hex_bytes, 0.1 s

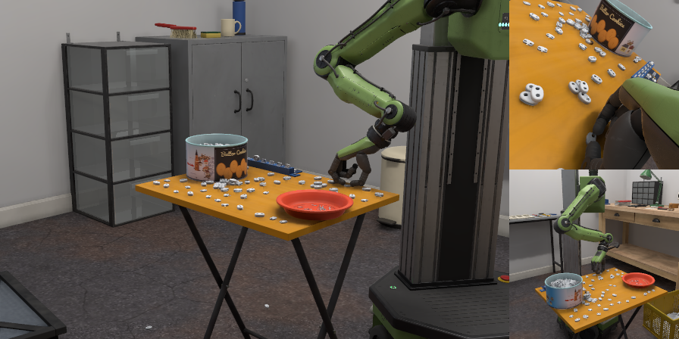R 240 447 1623, -8 100 -5, -91 -5 41, 3, tips 17 33 106, 19 59 108, 6 43 74, -10 40 66. Base. Camera 444, 0 24 97, 100 -1 0

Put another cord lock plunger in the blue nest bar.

800800800800800800FFF8008267E58007D97E58008007F38008007F3800800800
